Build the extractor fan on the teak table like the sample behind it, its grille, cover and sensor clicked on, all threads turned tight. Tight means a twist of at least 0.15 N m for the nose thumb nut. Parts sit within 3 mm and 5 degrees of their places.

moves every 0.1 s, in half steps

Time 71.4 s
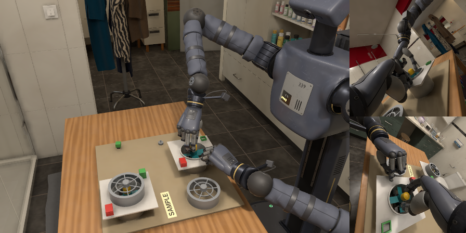C531 R515662473500600500465500406029t515525624i524569625m506569625r490540562l478538556e520573565 L527666459448564557543577453000t521456580i518459622m506456574r490460566l478461560e630668383

R497500499500458500500r500500502l501500502e502496499
R496500499501456502500r500500502e488544526
R498502501500454500500r500500502l500500502e481580535 Li500506497
R498500501499450498500e480588528
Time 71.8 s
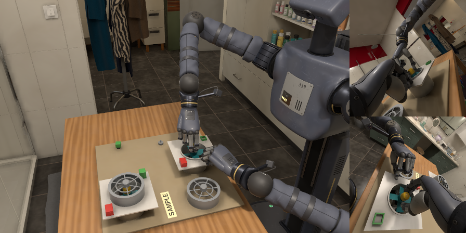C531 R515662473500600500502500400029t515525624i524569625m506569625r490540565l479538559e519581569 L527666459448564557543577453000t521456580i520459622m506456574r490460566l478461560e630668383

R500500500500448500500r500500501e483586517 Li499504498
R500500500500442500500e484584502 Li501506497
R500502500500424500500e481588477
R497502499500404500500 Li501506497
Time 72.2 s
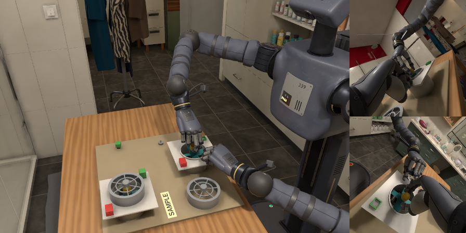C531 R515662473500600501547500412029t515525624i524569625m506569625r490540566l478539559e515599569 L528666459448564557543577453000t521456580i518459622m506456574r490460566l478461560e630668383

R497500499500394500500 Li501505498
R499498498500390500500e479520408
R501500497500390500500 Li499504498
R501502497501394502500e494498402
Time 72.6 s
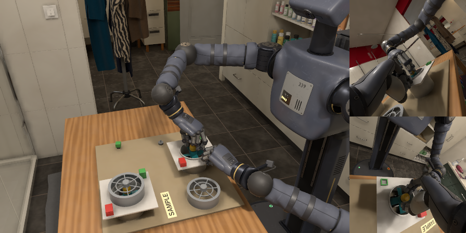C531 R515662473501600499597499474029t515525624i524569625m506569625r490540566l478539559e510606551 L528666459448564557543577453000t521457580i519457623m506456574r490460566l478461560e630667383

R499504498501412502500e499486420
R497500499503438501500 Li500504498
R498498501503468501500 Li499503498
R498500501501490502500 Li499502498
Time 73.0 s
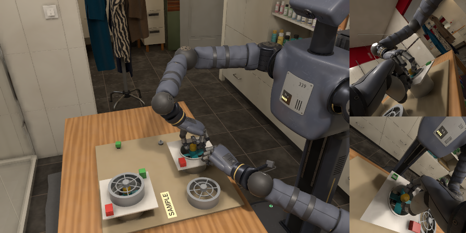C531 R515662473501600500598499522029t515525624i524569625m506569625r490540566l478539559e510605538 L528666459448564557543577453000t521457581i518457623m506456574r490460566l478461560e630667383

Li499502499
hold
Rt500505500i500495500m500496500
L500502500i498501499
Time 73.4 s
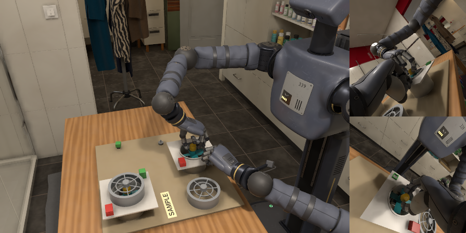C531 R515662473500600500597500523025t515527624i524567625m506567625r490540566l478539559e510605538 L528666459448564557543577453000t521457581i518456623m506456574r490460566l478461560e630667383

R498502501t500505500i500495500 Li498500499
R498502501500502500500t500504500i500495500m500496500 Li497500500
Rt500499500i500499500m500496501 Li497499500
Li497498500
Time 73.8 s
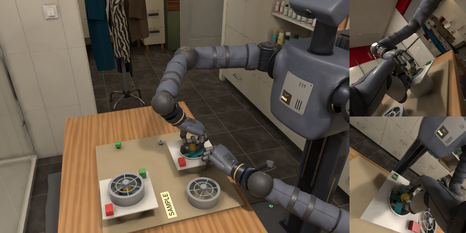C531 R515662473500600500598500522020t515528625i524564626m506563626r490540566l478539559e510605538 L528666459449564557543577453000t521456581i518455624m506456574r490460566l478461560e630667383

R500500500500510500500t501507498i499496499m500499499 Li496498500
R498502501500550500500t501516496i499493498m500497497r500501498l501501498e499494539
R499504503500588500500t501515496r500500497 L498500501i496498500
R499502503500606500500t502514496i499492498m499495498l501501497e504496594 Li496497500
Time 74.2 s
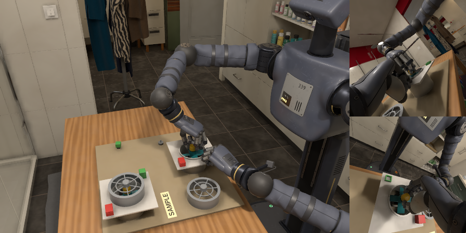C531 R515663473500600501597501476017t513531624i524563625m507563624r490540564l479540558e510604547 L528666459449564557543577453000t521456581i517454624m506456574r490460566l478461560e630668382

R501502502500608500500t504515496i499491498m499493498r500500497
R501502502498610501500t504517495i498490497m499492497r500500497l500500498e518482596
R501502502498606501500t505519494m500492497l500500498 Li495496501
R503502501498594501500t505521493i498489496r500500497l500500498e521464565
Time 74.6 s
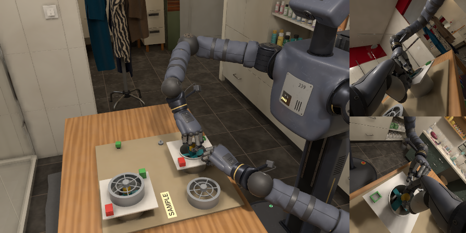C531 R515663473500600501558501418016t513531624i524562625m506562624r490540561l479540555e514600566 L528666459449564557543577453000t521456580i517453624m506456574r490460566l478461560e630668383

R500502500498582501500l500501498e519448540 Li495496501
R500502500500574500500r500501497l500501498 Li499500500
R502500499500566500500 Li500502499
R503502501500560500500m500492496r500501498l500501498
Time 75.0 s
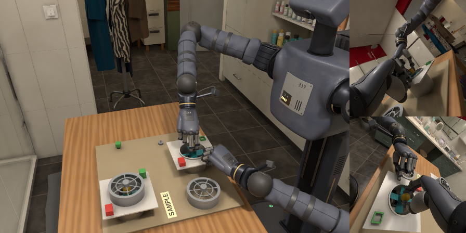C531 R515663473500600501499501400016t514531624i524562625m506563624r490541558l478541553e517589572 L527666459449564557543577453000t521456580i517451625m506456574r490460566l478461560e630668383

R504502501500558500500e503490503
R504502499500562500500e495532508 Li500501500
R500502500500570500500t505520493m499492497r499501499e489556504
R497502499500578500500
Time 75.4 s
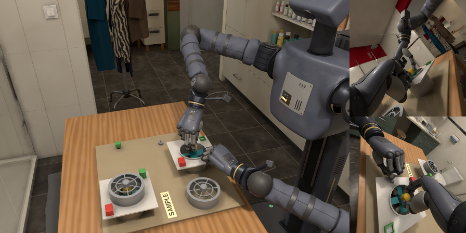C531 R515663473500600500458500409016t514531624i524562625m506562624r490541557l478542551e517593573 L527666459449564557543577453000t521456580i517452625m506456574r490460566l478461560e630668383

R499502498500588500500
R501502497500600500500r500502499l500500499
R501502497500608500500e476506398
R499502498502612499500
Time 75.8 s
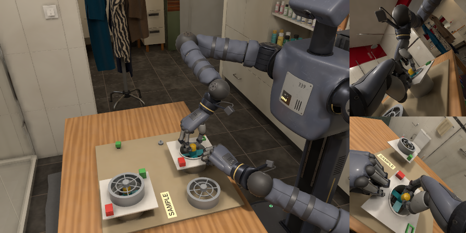C531 R515663473501600499405500470016t514532624i524563625m506563624r490543556l478542551e512596558 L527666459449564557543577453000t521456580i517452625m506456574r490460566l478461560e630668383

R499502498503612501500e488510383
R501502497504610501500e500490381
R501502497504610499500e513450389
R500502500502612499500e525428399
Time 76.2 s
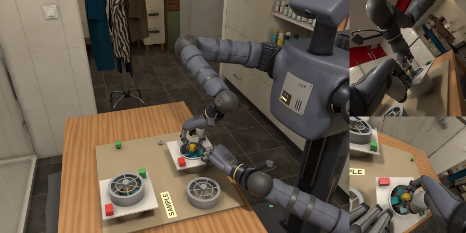C531 R515663473500600499414500550016t514532624i524563625m505562624r490543556l478542551e511592534 L527666459449564557543577453000t521456580i517452624m506456574r490460566l478461560e630667383

R500500500502600499500e524450425
R499500498502578499500
R500500500502548499500
R502500499501520497500
